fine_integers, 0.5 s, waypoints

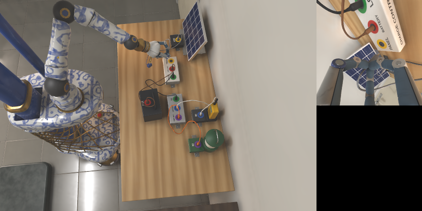R 628 206 911, 78 7 -62, -35 88 -34, 1, tips 0 -9 132, 6 3 129, -7 6 133. Base. Camera 519 -564 2034, 2 38 -93, 100 -10 -2
62829,20574,91085,-5900,21677,-1904,118,0,-929,13231,642,316,12920,-671,646,13312,0,0,0

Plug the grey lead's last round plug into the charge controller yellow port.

64173,20841,89279,-5430,21408,-1968,0,0,-429,12931,392,216,12770,79,-54,12662,3,7,2
